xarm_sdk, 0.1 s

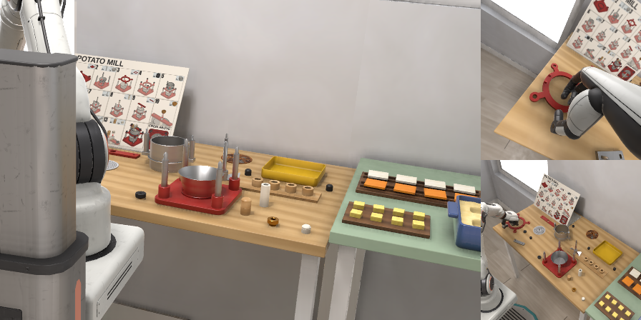R 598 408 19, -8 14 -99, 99 -11 -10, 18, tips 24 39 154, 24 95 156, 9 62 106, -14 57 94, -31 56 85. Base. Camera -944 -441 596, 95 13 -30, 16 -98 8
arm.set_servo_cartesian([598.0, 407.5, 19.3, -174.4, -7.7, 82.7])
arm.set_gripper_position(113)
arm.move_thumb(23.9, 38.6, 154.3)
arm.move_index(24.3, 94.5, 156.3)
arm.move_middle(8.9, 61.5, 105.8)
arm.move_ring(-14.1, 57.0, 94.3)
arm.move_little(-30.6, 55.7, 84.6)
base.move(0.0, 0.0, 0.0)

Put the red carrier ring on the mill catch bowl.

arm.set_servo_cartesian([598.5, 406.9, 15.4, -174.7, -8.0, 82.2])
arm.move_thumb(23.6, 38.7, 153.9)
arm.move_index(24.2, 94.6, 156.0)
arm.move_middle(8.9, 61.6, 105.9)
arm.move_ring(-14.2, 57.0, 94.4)
arm.move_little(-30.3, 55.8, 84.6)
